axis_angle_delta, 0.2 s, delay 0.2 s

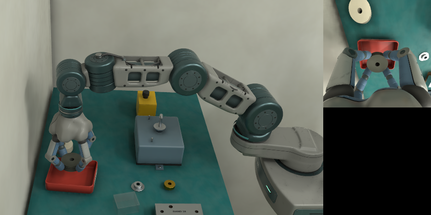R 742 38 75, -1 0 -100, -64 77 0, 50, tips 0 -34 157, 35 0 157, 0 35 157, -34 0 157. Base. Camera 681 956 870, -15 -82 -55, -99 11 11

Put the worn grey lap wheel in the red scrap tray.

position: 0.0 0.0 -1.5; rotation: 0.00 -0.13 -0.99 0.7; gripper: 3.6; thumb: 0.0 1.9 -0.8; index: -3.0 0.0 -1.4; middle: 0.0 -3.0 -1.4; ring: 2.9 0.0 -1.3
base: 0.0 0.0 0.0
